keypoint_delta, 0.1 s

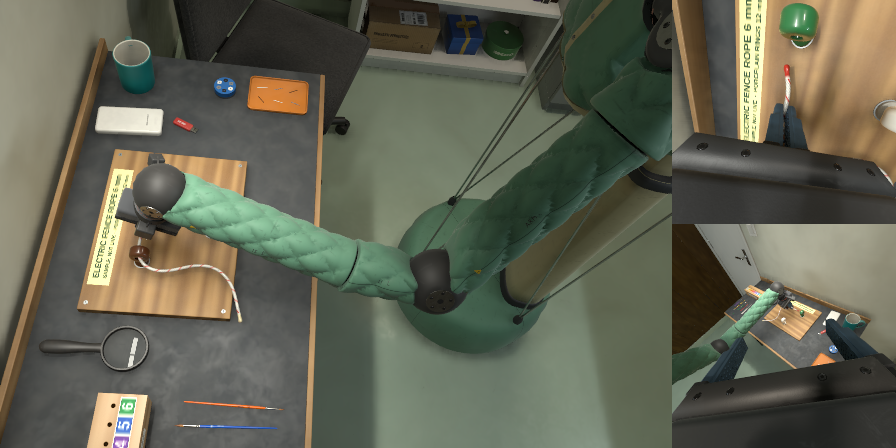R 162 536 910, -60 51 -62, -72 0 70, 110. L -227 1051 534, -28 95 15, 95 30 -11, 4. Camera 1108, 12 87 47, 99 -14 0

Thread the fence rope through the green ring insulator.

R500500500500500500500500500 L492498491511495527519499528
